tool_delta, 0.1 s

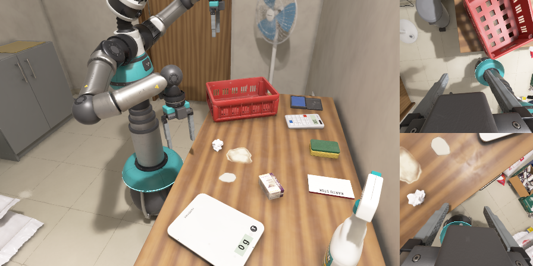R -92 519 707, 5 99 -12, -85 -3 -53, 77. L 62 300 1289, 1 100 0, -27 0 -96, 80. Camera 621, -3 57 82, 100 5 0

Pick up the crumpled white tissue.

R500446497499502512500 L500500500500500500500
